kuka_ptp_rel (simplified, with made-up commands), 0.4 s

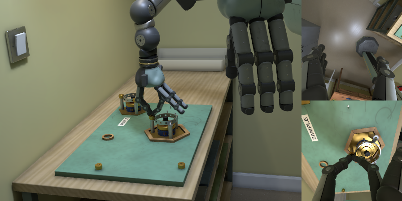R joints 87 54 -110 108 -69 -9 -15, 461 -299 94, 0 -1 -100, -92 39 0, 0, tips 0 -7 144, 23 104 127, 0 6 146, -23 104 128. L joints 0 130 4 126 -66 34 -135, 378 412 382, 0 0 -100, 0 -100 0, 126, tips 0 76 145, 23 -74 147, 0 -74 147, -23 -74 147. Torso joints 858. Base. Camera 543 924 540, -6 -95 -32, -99 9 -6

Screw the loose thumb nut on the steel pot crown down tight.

R: PTP_REL {A1 -2.70, A2 0.39, A3 3.70, A4 -0.55, A5 -1.65, A6 -0.78, A7 49.68}
L: PTP_REL {A1 -0.15, A2 0.03, A3 0.09, A4 -0.01, A5 0.06, A6 -0.03, A7 0.08}
